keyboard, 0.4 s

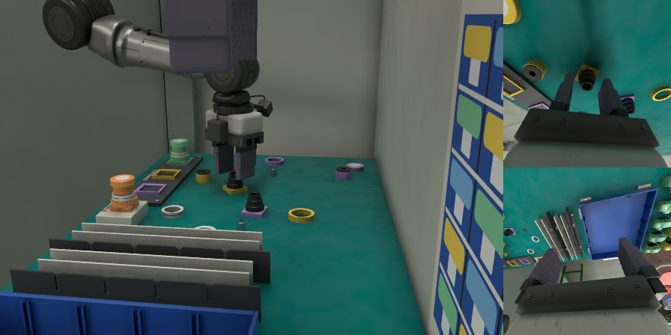R -24 22 375, 0 100 0, -16 0 -99, 94. L -33 260 863, 0 100 0, 71 0 -71, 43. Base. Camera 302, 0 29 96, 100 1 0

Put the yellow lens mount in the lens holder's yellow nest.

L> a1 f16 x23
